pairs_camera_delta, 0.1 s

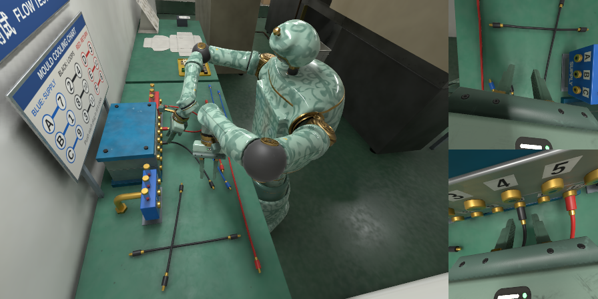R -263 -57 977, -53 64 56, -20 -73 65, 34. L -58 91 735, -8 94 33, -100 -7 -5, 34. Base. Camera 790, 9 -67 -74

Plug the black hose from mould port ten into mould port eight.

R: position x=+11 y=-43 z=-7 rotation rx=+0.0 ry=+2.2 rz=+2.0 | L: position x=+1 y=+5 z=+46 rotation rx=+0.9 ry=-5.7 rz=-6.6 | base forward=+0 left=+0 turn_left=+0.0
